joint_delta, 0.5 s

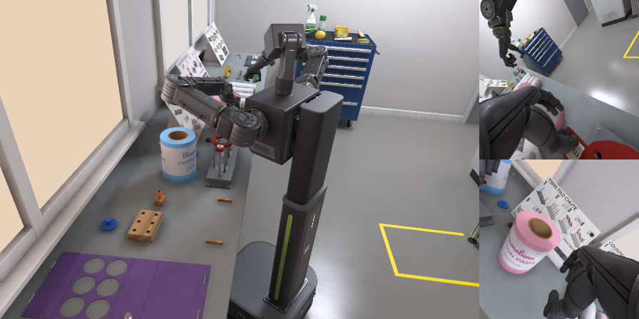R joints -30 108 20 79 138 -58 -56, 502 -481 1047, 0 0 -100, 77 64 0, 20, tips 14 16 91, 14 61 91, 5 36 62, -9 33 56, -18 33 50. L joints 103 8 -104 105 87 -40 22, 386 -157 997, 0 0 -100, -18 98 0, 45, tips 17 -11 104, 20 -68 105, 5 -68 105, -9 -34 55, -18 -33 50. Torso joints 719. Base. Camera -514 1070 1735, 48 -69 -55, -80 -59 5

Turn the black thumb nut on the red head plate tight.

R500499500498500498498501t500499500i500500500m500500499r500501499l500500500 L493484501445544499439494t490503500i500500500m500499500r500500500l500500499 B500500500
